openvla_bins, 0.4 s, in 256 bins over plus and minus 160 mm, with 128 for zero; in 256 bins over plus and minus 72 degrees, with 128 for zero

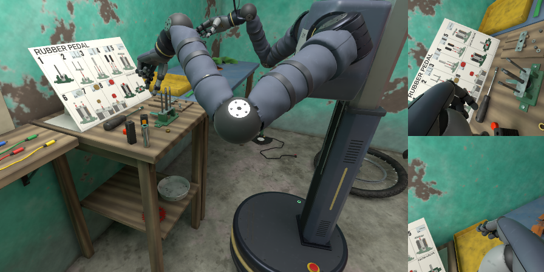R -9 -474 1086, -76 65 -5, -48 -49 73, 96, tips 15 -12 123, 21 106 124, 4 106 125, -13 107 122, -28 104 102. L -170 -154 756, -30 88 36, 57 47 -68, 25, tips 15 -19 124, 15 -74 125, 7 -43 74, -10 -40 66, -21 -39 59. Base. Camera 1190, 3 -88 -48

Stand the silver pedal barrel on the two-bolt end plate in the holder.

128 128 128 128 128 128 255 128 128 128 128 128 128 128 128 128 128 128 128 128 128 128 123 167 104 152 97 90 48 128 125 128 128 131 128 128 128 127 128 128 128 128 127 128 128 128 128
